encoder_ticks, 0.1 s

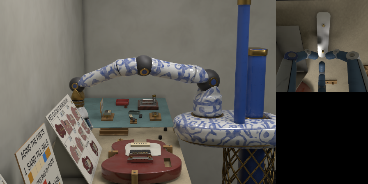R joints -20 70 -36 50 36 69 112, 682 66 45, -1 0 -100, -51 -86 1, 22, tips 0 -19 133, 17 9 133, -16 9 133. Torso joints 591. Base. Camera 388 1869 600, 1 -98 -19, -100 -1 -1
1818,2846,1640,2621,2459,2833,3324,22,0,-19,133,17,9,133,-16,9,133,591,0,0,2048

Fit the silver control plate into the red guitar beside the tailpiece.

1822,2851,1641,2616,2461,2828,3326,22,0,-19,133,16,9,133,-17,9,133,591,0,0,2048
